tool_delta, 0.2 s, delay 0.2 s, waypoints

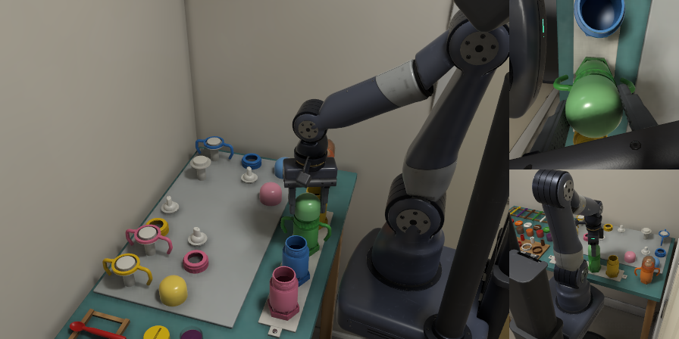R 107 754 916, -1 100 0, -100 -1 -4, 57. Base. Camera 883, -1 58 82, 100 1 0

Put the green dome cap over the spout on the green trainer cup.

R500500506500500500498 B500500500
